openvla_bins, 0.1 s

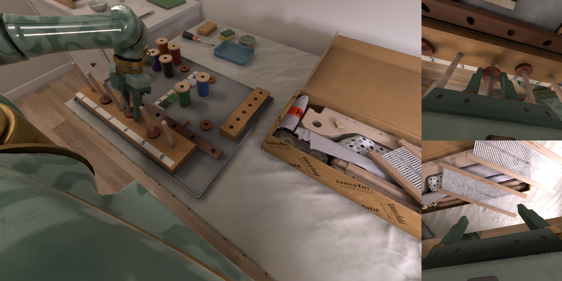R 584 79 117, 0 54 84, 81 50 -32, 110. L -238 -91 504, -24 76 60, 81 50 -31, 39. Base. Head 36 57. Camera 464, 0 -54 -84

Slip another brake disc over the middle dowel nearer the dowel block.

128 128 128 128 128 128 255 128 132 134 127 127 128 76 128 128 128 128 128
